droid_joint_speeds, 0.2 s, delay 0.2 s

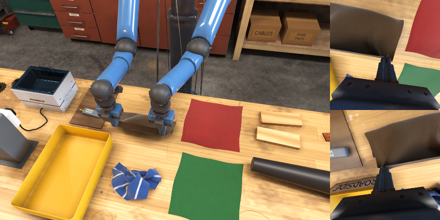R joints 0 37 71 0 -110 5, 630 -214 970, -5 0 -100, 9 100 -1, 2. L joints -21 44 57 0 -100 16, 643 0 970, 1 -1 -100, 9 100 0, 2. Torso joints 738. Camera 1181 131 1799, -61 -13 -78, -16 99 -4

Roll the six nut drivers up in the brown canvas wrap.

[0.02, 0.38, -1.00, 0.04, 0.35, -0.01, 1.00, 0.02, 0.27, -0.78, 0.02, 0.42, -0.02, 1.00, 0.000]
